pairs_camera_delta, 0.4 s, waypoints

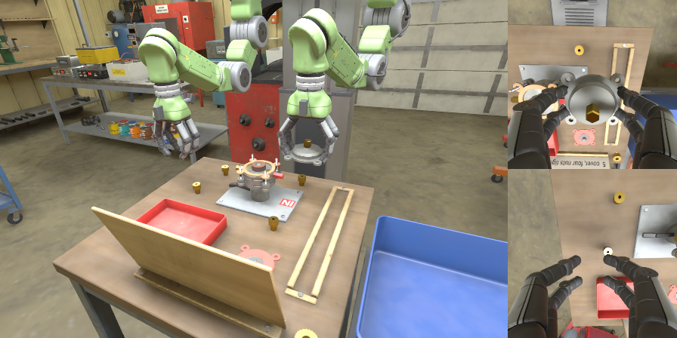R -202 -50 765, 5 88 47, 89 17 -42, 32, tips 18 -24 146, 18 24 147, -18 24 146, -18 -24 146. L 126 -40 672, 5 88 47, 89 18 -42, 69, tips 19 42 146, 18 -42 147, -18 -42 146, -18 42 147. Base. Camera 1251, -5 -88 -47

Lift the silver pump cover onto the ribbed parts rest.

R: position x=-1 y=+0 z=+0 grip=+1 thumb thumb_x=+0 thumb_y=+0 thumb_z=+0 index index_x=+0 index_y=+1 index_z=+0 middle middle_x=+0 middle_y=+0 middle_z=+0 ring ring_x=+0 ring_y=+0 ring_z=+0 | L: position x=+78 y=+39 z=+3 rotation rx=+0.0 ry=+0.3 rz=-0.5 grip=-15 thumb thumb_x=+0 thumb_y=-22 thumb_z=-4 index index_x=+0 index_y=+32 index_z=-7 middle middle_x=+0 middle_y=+32 middle_z=-7 ring ring_x=+0 ring_y=-32 ring_z=-7 | base forward=+0 left=+0 turn_left=+0.0
